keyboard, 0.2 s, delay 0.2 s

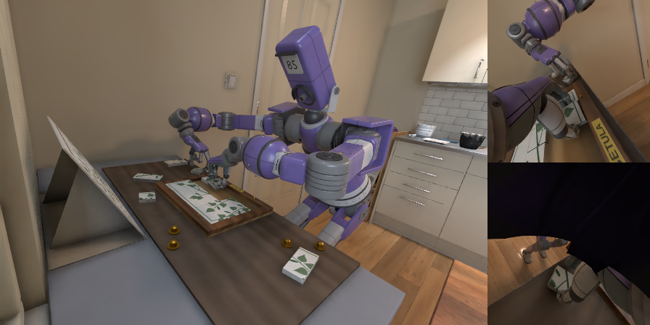R -163 340 978, 0 100 0, 92 0 -39, 56, tips 15 11 124, 24 82 125, 6 83 125, -10 40 66. L -63 344 825, -11 98 14, 65 18 -74, 45, tips 15 -16 124, 24 -76 125, 7 -76 125, -10 -42 56. Base. Camera 383, 3 30 95, 99 -11 0

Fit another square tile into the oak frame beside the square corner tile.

L> f1 w2 x15
